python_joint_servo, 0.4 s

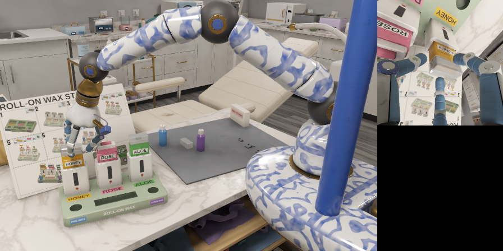R joints -47 50 1 67 -6 44 -26, 523 482 178, 26 19 -94, 19 95 25, 49, tips 0 -33 147, 28 17 147, -28 16 147. Torso joints 584. Base. Camera -363 748 622, 74 -55 -39, -59 -80 1
arm.servo_j([-0.823, 0.880, 0.011, 1.165, -0.105, 0.771, -0.451])
arm.gripper.move(0.049)
arm.move_thumb(0.000, -0.033, 0.147)
arm.move_index(0.028, 0.017, 0.147)
arm.move_middle(-0.028, 0.016, 0.147)
torso.move(0.584)
base.move(0.000, 0.000, 0.000)

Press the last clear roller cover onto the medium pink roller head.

arm.servo_j([-0.808, 0.808, 0.005, 1.162, -0.097, 0.859, -0.435])
arm.gripper.move(0.051)
arm.move_thumb(0.000, -0.034, 0.147)
arm.move_middle(-0.029, 0.017, 0.147)
